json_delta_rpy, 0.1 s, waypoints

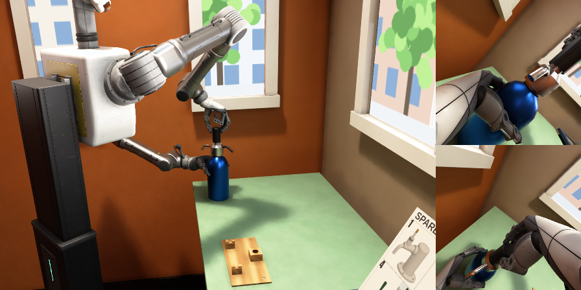R 586 -5 1078, 0 2 -100, 82 -57 -1, 28, tips 15 28 134, 25 72 135, 7 72 134, -11 46 60. L 589 -5 895, -8 -98 -17, -100 8 0, 90, tips 9 5 134, 25 -100 136, 6 -101 136, -11 -102 131. Base. Camera -555 -1196 1564, 66 68 -32, 71 -70 -3

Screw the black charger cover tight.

{"right": {"rotation": {"roll": -0.8, "pitch": -0.1, "yaw": -23.8}, "grip": 0.13, "thumb": {"thumb_x": 0.0, "thumb_y": 15.8, "thumb_z": -4.0}, "index": {"index_x": -1.0, "index_y": -7.2, "index_z": -2.5}, "middle": {"middle_x": -0.3, "middle_y": -6.1, "middle_z": -2.0}, "ring": {"ring_x": 0.0, "ring_y": -0.2, "ring_z": 0.2}}, "left": {"position": {"x": -0.8, "y": 1.0, "z": -2.0}, "rotation": {"roll": 0.4, "pitch": 0.2, "yaw": -0.3}, "grip": 0.72, "thumb": {"thumb_x": 3.0, "thumb_y": -33.2, "thumb_z": 3.0}, "index": {"index_x": -2.0, "index_y": 22.1, "index_z": 0.0}, "middle": {"middle_x": -1.0, "middle_y": 10.7, "middle_z": -1.2}, "ring": {"ring_x": 0.0, "ring_y": 4.3, "ring_z": 0.3}}, "base": {"forward": 0.0, "left": -0.1, "turn_left": 0.0}}
